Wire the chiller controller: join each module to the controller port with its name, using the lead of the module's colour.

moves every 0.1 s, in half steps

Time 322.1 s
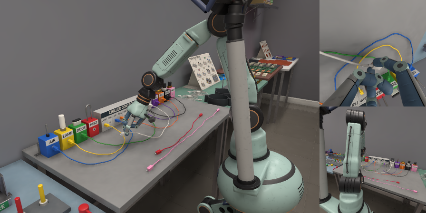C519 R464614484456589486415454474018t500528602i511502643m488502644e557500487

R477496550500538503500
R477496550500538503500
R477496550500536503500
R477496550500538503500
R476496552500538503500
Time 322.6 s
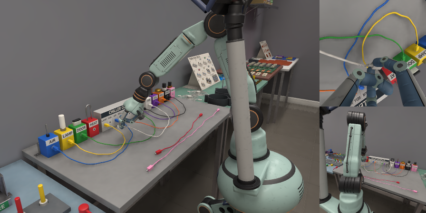C519 R457613500451587503413451508018t500528602i511502643m488502644e554502488

R475496550500538503500
R475500550501538501500
R472502550503538503500
R469510548503540503500
R467518543502538504500
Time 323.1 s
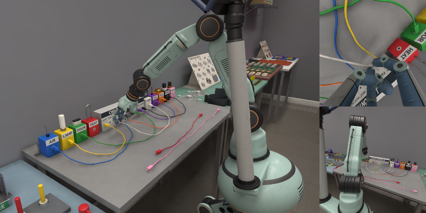C519 R451613512453586519420450534018t500528602i511502643m488502644e546505489

R467530538501530501500
R468536531501520501500
R476530519501510501500
R488518510
R496508504
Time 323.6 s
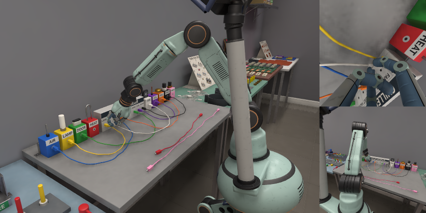C519 R443621521457586529429448548018t500528602i511502643m488502644e536511491

R499502501
hold
hold
R503502511500502500500
R506506522499504499500
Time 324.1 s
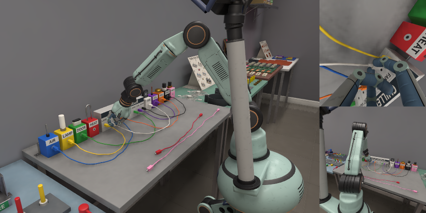C519 R443621522457585529430448548018t500528602i511502643m488502644e536512492

R506506528
R502506527500502500500
R499504518500502500500
R493500510
R492498506
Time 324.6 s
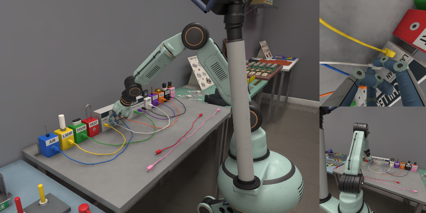C519 R443622528458586530430449550018t500528602i511502643m488502644e535513494

R492500506
R492500506
R492500506
R490500507
R490500507
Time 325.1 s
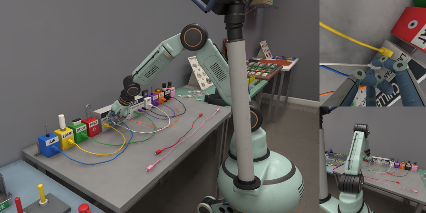C519 R442622529458586530430449550018t500528602i512500642m488500643e534514494

R493502504
hold
R499502501
hold
R499500501
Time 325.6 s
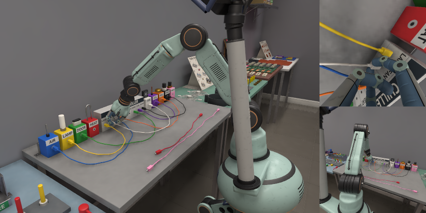C519 R442622529458586530430449550018t500528602i512500642m488500643e534514494

hold
R499502501
hold
Rt500501501i499503498m501503498
Rt500500499i508505499m492505499
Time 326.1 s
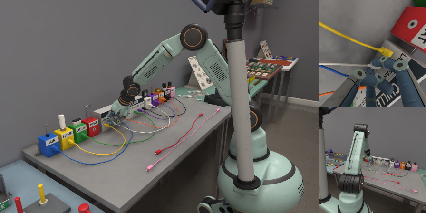C519 R442622529458586530430449550019t500528602i512500641m487501642e534514494

Rt500500498
Ri508504498m492504498
Ri507505501m493505501
Rt500500501i501504504m498505504
Ri499502504m504504503
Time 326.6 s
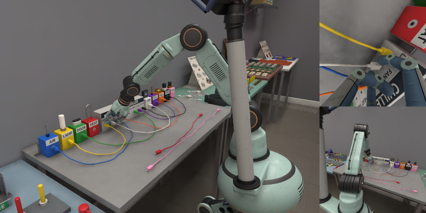C519 R441622529458586530430449550032t500528600i521507641m479507642e534514494

Rt500500502i496500503m510501502
Rm508499502
Ri498501501m501499502
Ri499501502m497500502
hold
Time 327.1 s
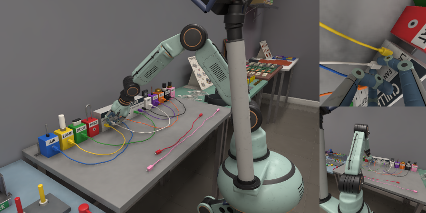C519 R441623529458586530430449550028t500528602i518509646m485509646e534514494

Ri499501501
R501500499
R510500493500498497500
R515502487497498494500
R519502485497498494500
R519502485496496496500
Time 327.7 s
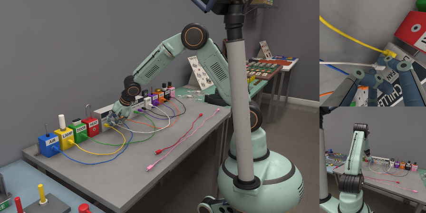C519 R444623527460587528428452550028t500528602i517509646m484509646e535513494

R512500490
R503500497499500499500
hold
hold
Ri491496500m508496500
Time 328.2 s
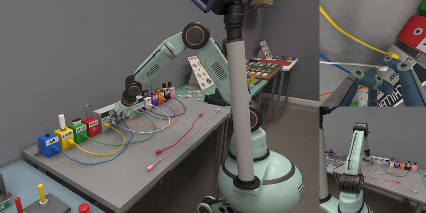C519 R446623525461588526427453550028t500528602i517509646m484509646e536512494

hold
Ri492496500m507496500
hold
hold
Ri498499500m502499500
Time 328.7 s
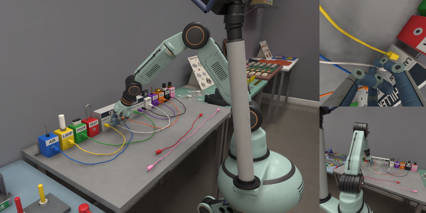C519 R446623525461588526427453550018t500528602i510506647m490505647e536512494

Ri497498500m503499500
Rt500500499i496498499m504498499
Ri495497498m505498498
Rm506499497
Rt500500501i495498497
Ri495498496m506500496
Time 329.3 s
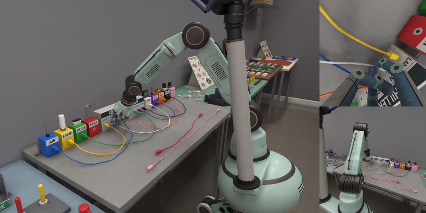C519 R446623525461588526427453550016t500528601i509504647m491504647e536512494

Ri495499496
R497500503i495500495m506501495
R492500506
R489498509
R489498509
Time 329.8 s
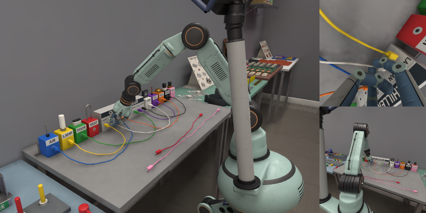C519 R445623526461588526427453550015t500528602i509502644m492503644e535513494

Rt500500498i499503503m500503503
Rt500500499i494503502m503503503
Ri490504501m507504502
Rt500500501i490507500m507506501
Ri490508500m508508501
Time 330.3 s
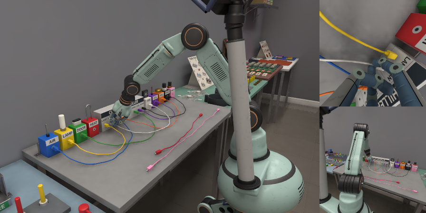C519 R444623526462589526427453550015t500528601i508502647m491502647e534513494

Ri483498490m517498490
R493498504
Rt500500499
Rt500500498i485500492m515500492
Ri485502493m515502493
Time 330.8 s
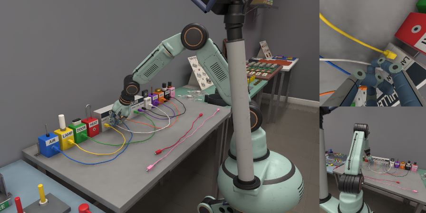C519 R444623527461588526427453550013t500528601i508500646m492500646e534513494

hold
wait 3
R497496503
R495492506
R490492510
R485496513
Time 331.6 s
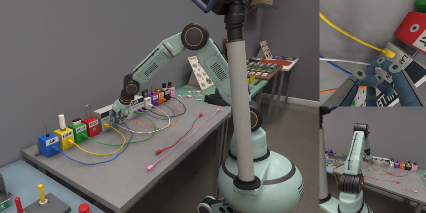C519 R444622527462589526427454550013t500528600i508498645m492499645e534513494

R482500513
R482500513
R486500512m514506495
Rt500500501i485508496
Ri486509496m513509496
Rt500500502m512509497
Ri484507495m515507495
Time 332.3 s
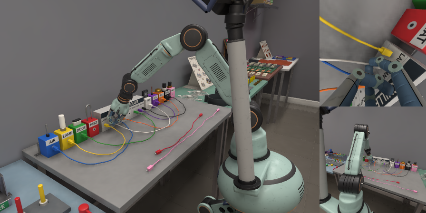C519 R442621528462589526427454550016t500528602i508495644m492495643e533514495

R497502503
R504502498
R510502495
R513502493
Rt500500498
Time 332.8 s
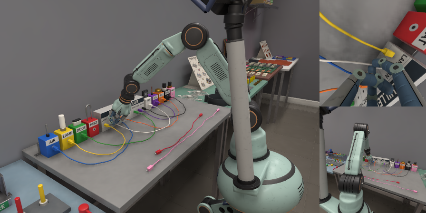C519 R444622527461588526427453550013t500528602i508502646m492502646e535513494

R504500498t500500499i484498492m516498492
Ri484496491m516496491
hold
Rt500500501i504503499m496503499
Ri508505500m492505500
Rt500500501
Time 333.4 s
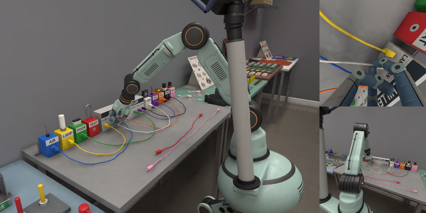C519 R444622527461588526427453550017t500528602i510505646m490505645e535513494

Ri509505499m490505500
Rt500500499i505503500m495503500
Rt500500498i502502500m498502500
Ri500501501
Ri499500501m501500501
Rt500500501
hold
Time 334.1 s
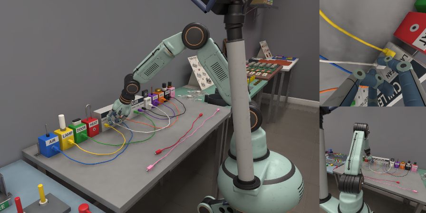C519 R444622527461588526427453550029t500528601i517510647m483509647e535513494

Rt500500502
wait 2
R506482497
R517464497500504500500
R547456506500516500500
R576460519500528497500
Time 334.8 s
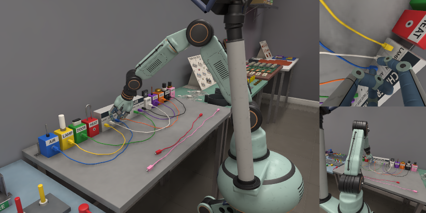C519 R447617527462588527429453552028t500528602i517509647m483509647e541509493

R593474533499534499500
R599492541499538499500
R602502544500538497500
R603502545500538497500
R605502547499540499500
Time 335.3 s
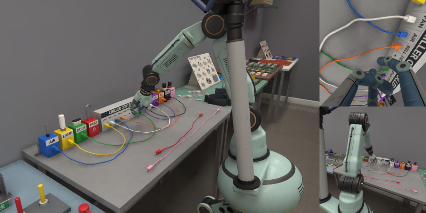C519 R476612538475589538451454574028t500528602i517509647m483509647e555502491

R603502545499540499500
R600504545500538497500
R600502545500538497500
R599502547499538499500
R600502548499538499500
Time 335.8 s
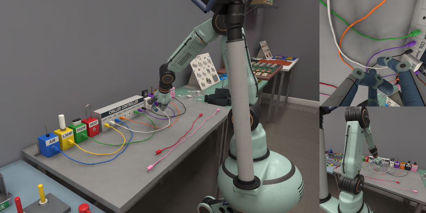C519 R504613550490590543480455587028t500528602i517509647m483509647e565498489

R602502547499540499500
R600502545499540499500
R600502548500538497500
R600502548500538497500
R600502548499538499500
